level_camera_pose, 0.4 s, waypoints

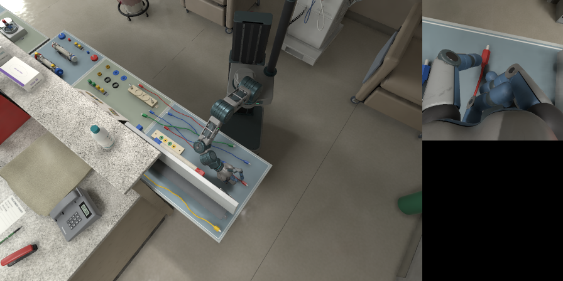R 109 1431 382, 61 73 -30, -77 47 -43, 16, tips 0 -39 158, -16 0 125, 0 -4 145, 23 0 96. Base. Camera 2247, -3 91 41, 100 3 0
R527858346561573470423547457016t500500500i500500500m500500500r500500500 B500500500

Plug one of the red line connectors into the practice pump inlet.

R531860343561573470423547457001i496500495m500496497r501500503
